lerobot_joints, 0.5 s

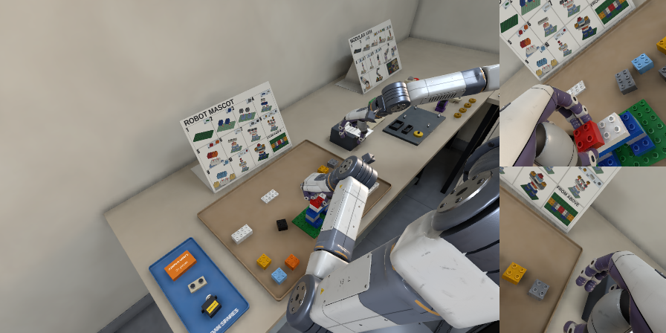R joints 30 64 -57 111 29 -52 57, 504 -311 143, 0 0 -100, 100 0 0, 48, tips 15 15 124, 24 78 126, 7 78 125, -10 40 66, -22 39 60. L joints 21 15 -65 108 -9 -89 67, 424 -11 107, 1 0 -100, -100 -2 -1, 31, tips 14 -24 124, 24 -69 125, 6 -69 125, -10 -43 56, -22 -41 51. Torso joints 805. Base. Camera 114 481 784, 58 -45 -68, -66 -74 -8
{"right_j1.pos": 30.2, "right_j2.pos": 64.3, "right_j3.pos": -57.3, "right_j4.pos": 110.9, "right_j5.pos": 29.3, "right_j6.pos": -52.4, "right_j7.pos": 56.6, "right_grip.pos": 50, "right_thumb_x.pos": 14.8, "right_thumb_y.pos": 15.2, "right_thumb_z.pos": 124.3, "right_index_x.pos": 23.6, "right_index_y.pos": 78.2, "right_index_z.pos": 125.5, "right_middle_x.pos": 6.5, "right_middle_y.pos": 78.3, "right_middle_z.pos": 124.9, "right_ring_x.pos": -9.9, "right_ring_y.pos": 40.2, "right_ring_z.pos": 66.0, "right_little_x.pos": -21.5, "right_little_y.pos": 39.2, "right_little_z.pos": 59.7, "left_j1.pos": 20.7, "left_j2.pos": 14.6, "left_j3.pos": -64.6, "left_j4.pos": 108.4, "left_j5.pos": -9.3, "left_j6.pos": -89.0, "left_j7.pos": 66.6, "left_grip.pos": 32, "left_thumb_x.pos": 14.3, "left_thumb_y.pos": -23.5, "left_thumb_z.pos": 123.8, "left_index_x.pos": 24.0, "left_index_y.pos": -69.1, "left_index_z.pos": 125.5, "left_middle_x.pos": 6.0, "left_middle_y.pos": -69.3, "left_middle_z.pos": 124.8, "left_ring_x.pos": -10.0, "left_ring_y.pos": -43.5, "left_ring_z.pos": 56.2, "left_little_x.pos": -21.6, "left_little_y.pos": -41.4, "left_little_z.pos": 51.1, "t1.pos": 804.7, "forward.pos": 0.0, "left.pos": 0.0, "turn_left.pos": 0.0}

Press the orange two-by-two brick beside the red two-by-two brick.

{"right_j1.pos": 17.8, "right_j2.pos": 61.9, "right_j3.pos": -58.9, "right_j4.pos": 120.8, "right_j5.pos": 9.9, "right_j6.pos": -58.7, "right_j7.pos": 71.6, "right_grip.pos": 50, "right_thumb_x.pos": 14.8, "right_thumb_y.pos": 15.4, "right_thumb_z.pos": 124.3, "right_index_x.pos": 23.7, "right_index_y.pos": 78.6, "right_index_z.pos": 124.8, "right_middle_x.pos": 6.5, "right_middle_y.pos": 78.2, "right_middle_z.pos": 124.9, "right_ring_x.pos": -10.0, "right_ring_y.pos": 40.2, "right_ring_z.pos": 65.8, "right_little_x.pos": -20.9, "right_little_y.pos": 39.4, "right_little_z.pos": 59.2, "left_j1.pos": 21.0, "left_j2.pos": 19.6, "left_j3.pos": -62.1, "left_j4.pos": 114.2, "left_j5.pos": -5.9, "left_j6.pos": -90.2, "left_j7.pos": 64.9, "left_grip.pos": 51, "left_thumb_x.pos": 15.2, "left_thumb_y.pos": -14.3, "left_thumb_z.pos": 123.8, "left_index_x.pos": 24.0, "left_index_y.pos": -78.6, "left_index_z.pos": 125.3, "left_middle_x.pos": 6.1, "left_middle_y.pos": -78.8, "left_middle_z.pos": 124.9, "left_ring_x.pos": -9.9, "left_ring_y.pos": -40.7, "left_ring_z.pos": 64.6, "left_little_x.pos": -21.6, "left_little_y.pos": -39.2, "left_little_z.pos": 55.2, "t1.pos": 805.3, "forward.pos": 0.0, "left.pos": -0.1, "turn_left.pos": 0.0}
